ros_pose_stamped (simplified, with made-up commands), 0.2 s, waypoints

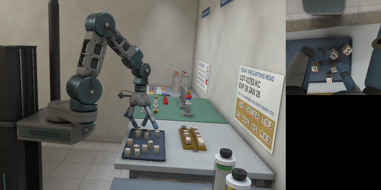R 398 111 57, 2 -2 -100, 71 70 0, 26, tips 0 -23 158, 124 0 138, 0 23 158, -124 0 138. Base. Camera 570 -1082 437, -13 97 -19, 99 14 5
pose: {position: {x: 0.3983, y: 0.1108, z: 0.0568}, orientation: {x: 0.385, y: 0.923, z: -0.005, w: 0.014}}
gripper: {position: 0.0264}
thumb: {thumb_x: 0.0000, thumb_y: -0.0226, thumb_z: 0.1577}
index: {index_x: 0.1241, index_y: 0.0000, index_z: 0.1381}
middle: {middle_x: 0.0000, middle_y: 0.0228, middle_z: 0.1580}
ring: {ring_x: -0.1237, ring_y: 0.0000, ring_z: 0.1385}
base: {forward: 0.0000, left: 0.0000, turn_left: 0.000}

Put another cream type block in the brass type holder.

pose: {position: {x: 0.3983, y: 0.1108, z: 0.0507}, orientation: {x: 0.386, y: 0.922, z: -0.006, w: 0.014}}
gripper: {position: 0.0265}
thumb: {thumb_x: 0.0000, thumb_y: -0.0220, thumb_z: 0.1578}
index: {index_x: 0.1242, index_y: 0.0000, index_z: 0.1378}
middle: {middle_x: 0.0000, middle_y: 0.0229, middle_z: 0.1579}
ring: {ring_x: -0.1239, ring_y: 0.0000, ring_z: 0.1382}
